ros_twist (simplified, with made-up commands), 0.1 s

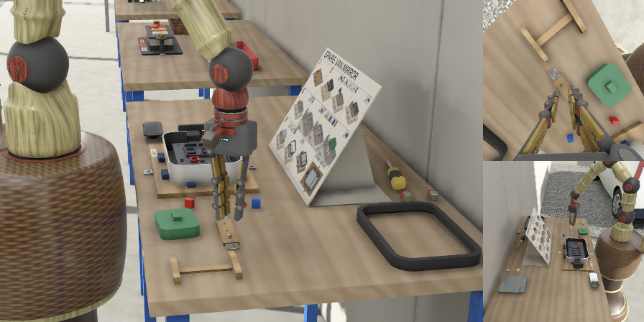R 263 -413 63, 0 1 -100, -56 83 0, 20. Base. Camera -467 -1617 658, 50 80 -33, 85 -53 1

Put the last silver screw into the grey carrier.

twist: {linear: {x: -0.008, y: -0.020, z: -0.034}, angular: {x: -0.04, y: 0.07, z: 0.07}}
gripper: {position: 0.020}
cmd_vel: {linear: {x: 0.000, y: 0.000}, angular: {z: 0.00}}
